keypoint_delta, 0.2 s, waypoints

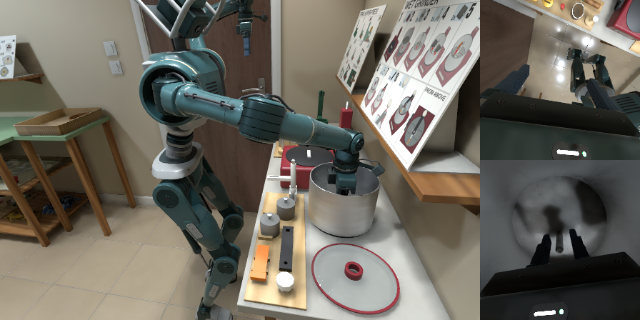R 273 493 626, 0 100 0, -20 0 -98, 36. L 29 88 1253, 0 100 0, -8 0 -100, 110. Base. Camera 551, -3 45 89, 100 7 0

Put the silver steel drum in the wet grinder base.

R500499500493501467507501534 L500500500 B500500500
